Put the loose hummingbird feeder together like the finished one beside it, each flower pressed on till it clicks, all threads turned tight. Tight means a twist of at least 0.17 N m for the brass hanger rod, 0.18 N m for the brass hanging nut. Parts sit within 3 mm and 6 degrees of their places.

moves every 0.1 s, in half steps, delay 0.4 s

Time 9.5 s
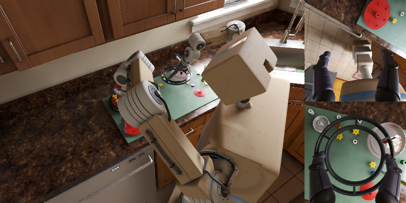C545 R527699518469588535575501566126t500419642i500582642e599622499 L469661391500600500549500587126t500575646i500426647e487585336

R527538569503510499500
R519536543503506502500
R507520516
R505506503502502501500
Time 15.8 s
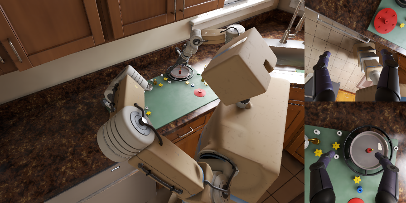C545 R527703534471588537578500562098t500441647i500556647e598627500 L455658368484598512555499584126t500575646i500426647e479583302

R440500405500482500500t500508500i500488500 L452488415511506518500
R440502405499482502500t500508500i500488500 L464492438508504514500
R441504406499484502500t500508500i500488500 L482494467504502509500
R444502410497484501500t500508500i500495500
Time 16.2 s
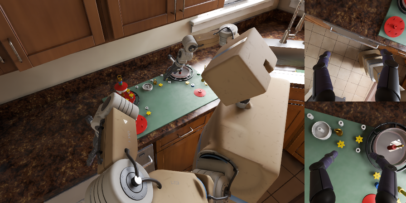C545 R515704515467588534571499571078t500449647i500543647e586624499 L442656347470592524561498580126t500575646i500426647e480591275

R444502410498484499500t500511500i500495500 L503496499
R442502409500484500500t500512500
R441502406500482500500t500502499i500495499e421494457
R440502405499482502500t500508498i500485496
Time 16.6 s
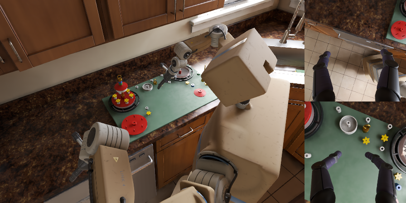C545 R503705498464588530563499578058t500457647i500532647e575623496 L436655337464588530563499578126t500575646i500426647e481598266

R442500409499484502500t500504499i500495499
R440502408499484502500t500513497i500487496
R442502409500484500500t500501501i500507502
R442502409500484500500i500508502
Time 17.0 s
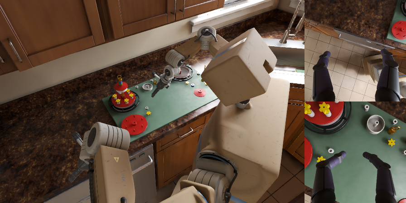C545 R490706477461589525552499585041t500468646i500526647e556622486 L435655336463588530563500578126t500575646i500426647e481597266

R442502409499484502500
R446502411499484502500
R446502413499484502500
R451504421499484502500
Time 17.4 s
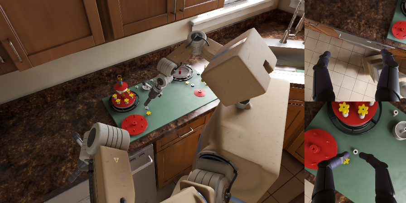C545 R479707460458589521544499590023t500477644i500517644e545623477 L436655336463588530563500578126t500575646i500426647e481597266

R464514442499488502500
R481522466
R494516487
R502506497502498501500
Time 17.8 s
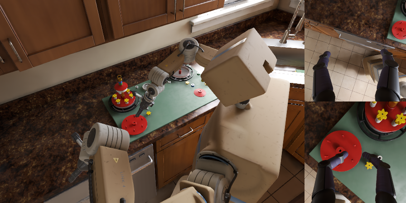C545 R466708441456589516533500594036t500473646i500526647e534625463 L435655336463588530563500578126t500575646i500426647e481597266

hold
hold
hold
hold
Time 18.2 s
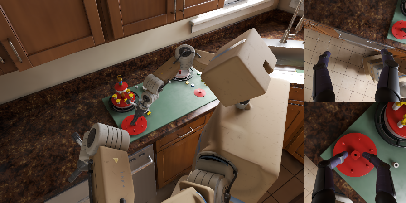C545 R461712432455589513528500596037t500473646i500526647e530629456 L435655336463588530563500578126t500575646i500426647e481597266

R504498505
R506498506 L506494501
hold
hold
hold
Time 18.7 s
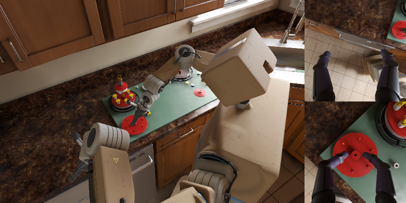C545 R461712432455588514528499596037t500473646i500526647e530629456 L435655336463588530563500578126t500575646i500426647e481597266

R504512500
R505524499
R504530500497500501500
R504524500
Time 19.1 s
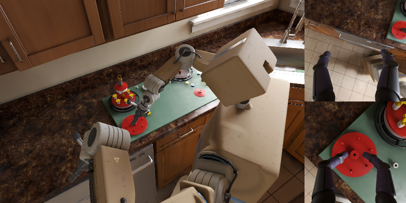C545 R461712433455588514528499596037t500473646i500526647e530629456 L436654336463588530563500578126t500575646i500426647e481597266

R504514500
hold
hold
Rt500505500i500495500
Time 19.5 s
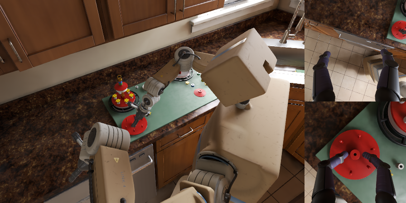C545 R461718433455588513528500596037t500473646i500526647e530632456 L436654336463588530563500578126t500575646i500426647e481597266

hold
Rt500505500
R503500502t500505500i500495500
Rt500505500i500495500
Rt500505500i500495500
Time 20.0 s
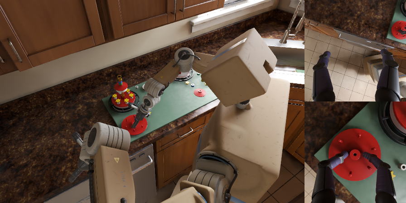C545 R461718433455588513528500596034t500475646i500525647e530633456 L436654336463588530563500578126t500575646i500426647e481597266

Rt500503499i500496499
Rt500508497i500487496
Rt500514494i500479491
Rt500515494i500477491
